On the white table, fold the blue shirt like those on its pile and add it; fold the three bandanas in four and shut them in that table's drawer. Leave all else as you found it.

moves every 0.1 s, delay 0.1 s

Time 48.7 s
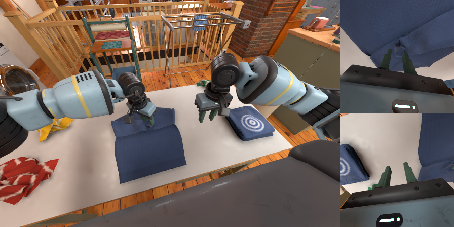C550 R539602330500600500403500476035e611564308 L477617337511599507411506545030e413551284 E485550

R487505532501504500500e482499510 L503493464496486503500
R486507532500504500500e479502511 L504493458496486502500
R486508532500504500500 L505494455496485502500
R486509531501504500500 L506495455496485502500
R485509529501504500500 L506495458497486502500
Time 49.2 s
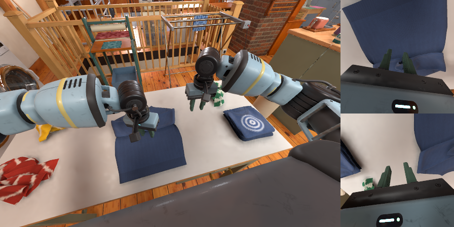C550 R531606350500600500401500484035e599563315 L480612314504600502401503516030e407545282 E485550

R485510524501503500500 L506498465497487502500
R485511520501503500500 L508500473497487502500e504496502
R483513516500503501500 L515504481498489501500
R479515513500503501500 L522508486499490500500
R475517510500503500500 L531514490499491500500
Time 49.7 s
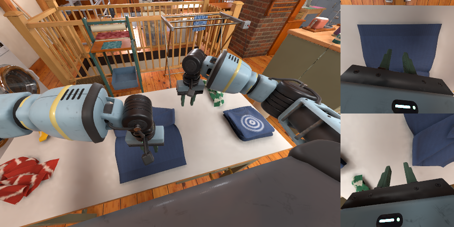C550 R521613360500600500401500490035e586565319 L487614300501600500400501493030e411546284 E485550

R471517508501502500500 L538518494500491500500
R468519506501502500500 L544522498500491500500
R467520504501503500500 L547523501500492500500
R473518501 L540520503500493500500
R481513500500501500500 L529515504500495499500
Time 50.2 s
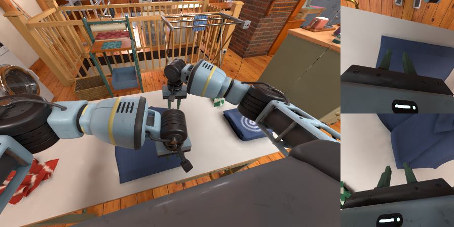C550 R506622363500600500400500494035e572569320 L508624299500600499402500479030e430553289 E485550

R489506499e491499500 L515508502
L505502501
L500500501501500500500
hold
hold
